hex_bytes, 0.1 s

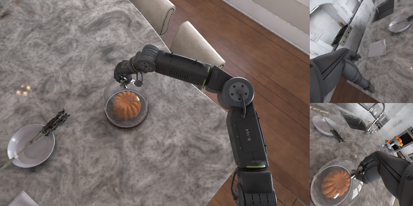R -78 758 498, 0 100 0, -93 0 36, 13, tips 13 28 104, 18 55 105, 4 53 105, -10 49 102, -23 50 92. L -118 651 -114, 0 100 0, 100 0 0, 81, tips 13 10 103, 18 -89 104, 3 -90 105, -11 -90 102, -24 -88 86. Camera 1009, 5 88 47, 100 -6 0

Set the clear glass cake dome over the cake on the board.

800800800800800800FFF800800800800800800800800800800800800800800800800800800800800800000800800800800800800800800800800800800800800800
